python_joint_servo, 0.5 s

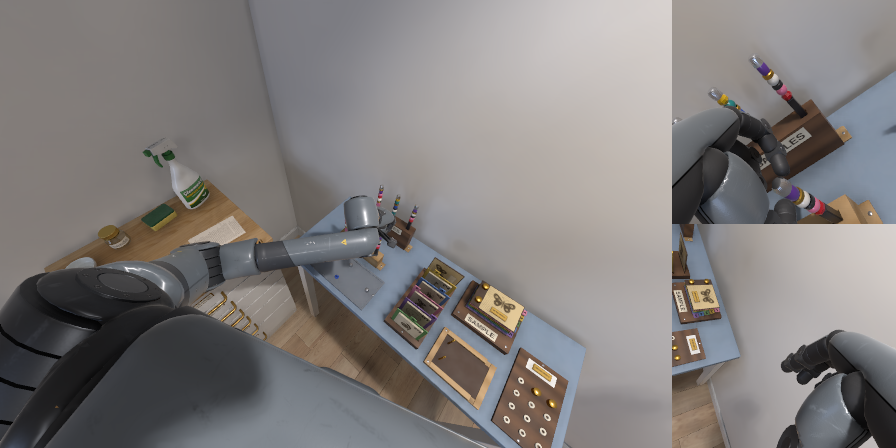R joints 62 138 -79 68 -43 86 112, 253 -680 1362, -25 -12 -96, 93 24 -28, 96, tips 17 -13 122, 29 106 123, 6 107 125, -18 107 121. L joints 25 35 -53 106 14 -65 48, 547 56 957, -1 0 -100, -96 29 1, 10, tips 17 -28 107, 26 -65 109, 6 -44 74, -13 -40 67. Torso joints 812. Base. Head 22 53. Camera 118 29 1559, 56 22 -80, 37 -93 0
right.servo_j([1.076, 2.411, -1.377, 1.184, -0.749, 1.506, 1.956])
right.gripper.move(0.096)
right.move_thumb(0.017, -0.013, 0.122)
right.move_index(0.029, 0.106, 0.123)
right.move_middle(0.006, 0.107, 0.125)
right.move_ring(-0.018, 0.107, 0.121)
left.servo_j([0.442, 0.604, -0.926, 1.850, 0.248, -1.137, 0.843])
left.gripper.move(0.010)
left.move_thumb(0.017, -0.028, 0.107)
left.move_index(0.026, -0.065, 0.109)
left.move_middle(0.006, -0.044, 0.074)
left.move_ring(-0.013, -0.040, 0.067)
torso.move(0.812)
base.move(0.000, 0.000, 0.000)
head.move(0.381, 0.923)

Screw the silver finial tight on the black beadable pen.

right.servo_j([1.076, 2.411, -1.377, 1.185, -0.749, 1.505, 1.956])
right.move_index(0.029, 0.106, 0.124)
left.servo_j([0.454, 0.205, -0.885, 1.574, -0.172, -1.759, 1.632])
head.move(0.380, 0.922)
